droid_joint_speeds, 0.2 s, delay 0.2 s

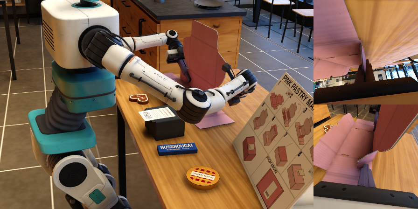R joints 54 42 -57 77 104 -69 -72, 538 -131 825, 4 71 -70, 100 -1 5, 0. L joints 49 23 -22 49 90 -93 93, 574 142 837, -3 -85 -52, 100 -2 -1, 3. Torso joints 323. Base. Camera -294 -1344 1511, 39 82 -43, 91 -42 1

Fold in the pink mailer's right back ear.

[-0.28, 0.04, 0.03, 0.46, -0.21, 0.61, -0.21, 1.00, 0.00, 0.00, 0.00, -0.01, 0.00, 0.00, -0.01, 1.00, 0.001, 0.000, 0.000, 0.00]
